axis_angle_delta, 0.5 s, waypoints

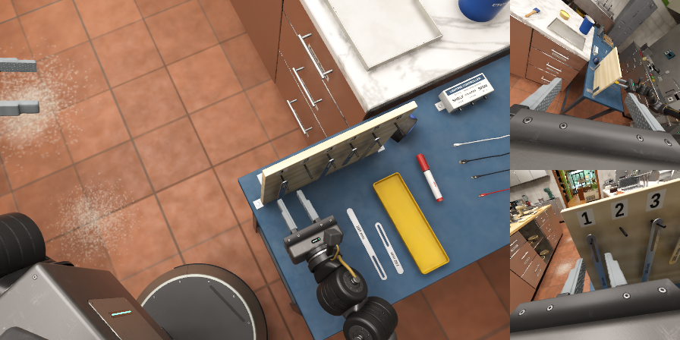R 476 32 227, 34 91 -26, 94 -35 0, 34. L 264 477 444, 77 -51 -39, -36 -84 41, 110. Base. Camera 295 -36 1122, 19 19 -96, 70 -71 0

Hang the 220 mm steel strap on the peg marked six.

right position: 1.3 3.0 -1.0
left position: 0.0 0.0 0.0
base: 0.0 0.0 0.0
